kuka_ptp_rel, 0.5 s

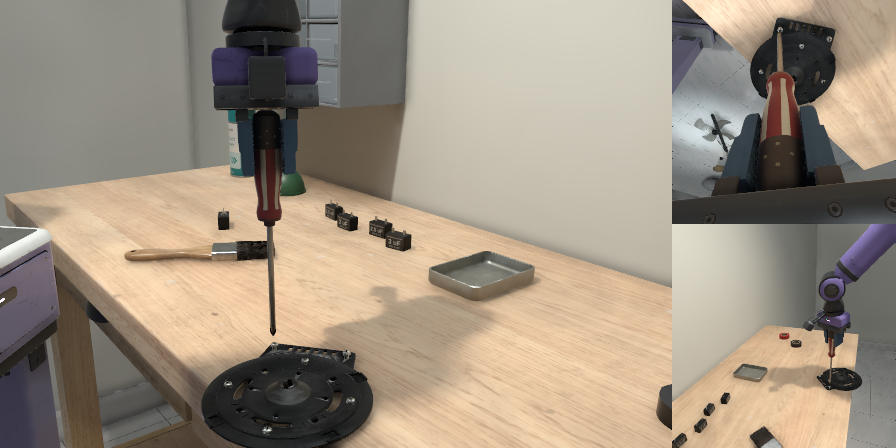R joints 8 24 37 121 -33 46 -55, 696 90 211, 5 -15 -99, 96 28 1, 27. Camera 836 -494 331, -12 95 -29, 99 13 1

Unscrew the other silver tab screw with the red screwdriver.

PTP_REL {A1 -6.09, A2 -0.25, A3 -8.86, A4 -2.54, A5 13.74, A6 3.68, A7 43.57}
GRIP(17.6)
